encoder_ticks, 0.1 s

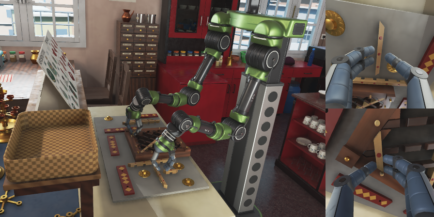R joints -19 23 82 -32 -88 -119, 615 -86 63, -5 6 -100, -70 71 8, 11, tips 0 -14 145, 12 14 147, -12 14 147. L joints 13 10 104 7 -74 170, 575 321 87, 0 0 -100, 100 4 0, 19, tips 0 19 145, 12 -18 147, -12 -17 146. Torso joints 588. Base. Camera 961 1331 808, -31 -87 -37, -95 31 8
1831,2312,2978,1689,1049,693,11,0,-14,145,12,14,147,-12,14,147,2195,2163,3228,2130,1205,3981,19,0,19,145,12,-18,147,-12,-17,146,588,0,0,2048

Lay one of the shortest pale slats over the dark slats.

1830,2316,2985,1690,1038,686,16,0,-16,145,12,16,147,-12,16,147,2195,2163,3228,2130,1205,3981,19,0,18,145,12,-18,147,-12,-17,146,588,0,0,2048
